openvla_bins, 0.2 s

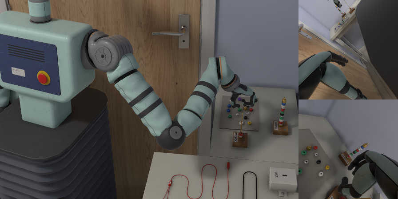R 327 30 1686, 4 82 57, 100 -6 2, 11, tips 14 23 90, 14 57 91, 5 36 62. L -287 -61 1897, 4 82 57, -100 3 2, 81, tips 13 10 103, 18 -89 104, 3 -90 105. Base. Camera 1102, -4 -82 -57

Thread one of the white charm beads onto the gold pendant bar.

129 133 138 129 150 144 36 128 128 128 128 128 128 128 128 128 128 128 128 128 128 128 255 128 128 128 128 128 128 128 128 128 128 128 128
